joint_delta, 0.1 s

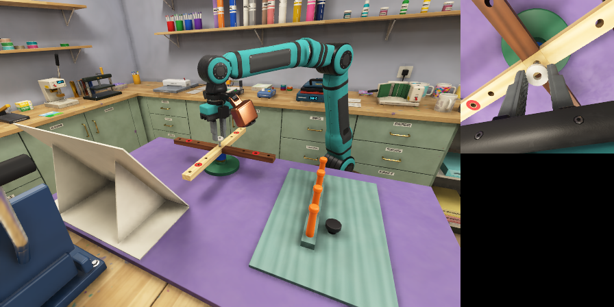R joints 27 13 80 0 87 -102, 710 -331 129, 0 0 -100, -96 26 0, 26. Camera 1284 119 440, -72 -51 -47, -56 83 -5

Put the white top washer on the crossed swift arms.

R500499502499497500491
